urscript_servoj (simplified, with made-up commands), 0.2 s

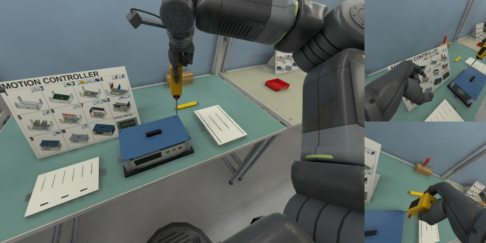R joints 129 38 -101 100 82 -92 82, 517 -188 289, 1 -1 -100, 91 -41 1, 37, tips 14 21 125, 23 72 125, 5 73 125, -10 43 56, -22 42 51. L joints 110 58 -86 65 131 -76 4, 547 314 305, -22 -60 -77, -94 34 0, 30, tips 15 -15 124, 15 -78 126, 6 -44 74, -10 -40 66, -22 -38 59. Torso joints 269. Base. Camera 101 -31 501, 65 -29 -70, -38 -92 2
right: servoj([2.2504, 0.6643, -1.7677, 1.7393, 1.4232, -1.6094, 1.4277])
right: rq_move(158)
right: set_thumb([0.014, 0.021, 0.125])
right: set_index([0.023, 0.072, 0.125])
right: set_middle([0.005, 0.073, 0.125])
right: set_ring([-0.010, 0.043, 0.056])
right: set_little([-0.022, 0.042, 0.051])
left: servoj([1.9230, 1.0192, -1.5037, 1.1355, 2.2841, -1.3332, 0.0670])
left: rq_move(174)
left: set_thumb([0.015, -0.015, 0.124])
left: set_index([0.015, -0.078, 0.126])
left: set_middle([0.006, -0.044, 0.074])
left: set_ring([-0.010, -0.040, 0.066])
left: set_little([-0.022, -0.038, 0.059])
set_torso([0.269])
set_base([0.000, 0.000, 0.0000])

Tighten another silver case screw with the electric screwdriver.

right: servoj([2.2448, 0.6686, -1.7666, 1.7423, 1.4195, -1.6021, 1.4323])
right: rq_move(199)
right: set_thumb([0.015, 0.045, 0.118])
right: set_index([0.023, 0.061, 0.123])
right: set_middle([0.005, 0.060, 0.121])
right: set_ring([-0.011, 0.043, 0.055])
right: set_little([-0.021, 0.042, 0.051])
left: set_middle([0.006, -0.044, 0.073])
left: set_little([-0.021, -0.039, 0.059])
set_base([0.000, 0.000, 0.0002])
